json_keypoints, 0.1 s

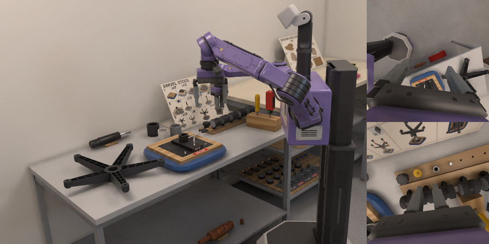R 439 -520 828, 1 1 -100, -76 -65 -2, 26. L 440 344 1134, 0 0 -100, 98 17 0, 94. Base. Camera 353 1843 1600, 12 -93 -34, -99 -11 -6
{"right": {"points": [437.4, -521.2, 947.7, 456.3, -504.8, 828.1, 421.2, -535.1, 827.3]}, "left": {"points": [439.7, 344.0, 1253.6, 496.1, 353.9, 1133.7, 383.8, 334.2, 1133.5]}, "base": [0.0, 0.0, 0.000]}

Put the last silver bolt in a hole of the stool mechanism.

{"right": {"points": [409.3, -574.2, 912.7, 428.6, -560.7, 792.7, 390.1, -586.6, 792.6]}, "left": {"points": [439.8, 343.9, 1253.6, 496.3, 353.9, 1133.7, 384.0, 334.2, 1133.4]}}
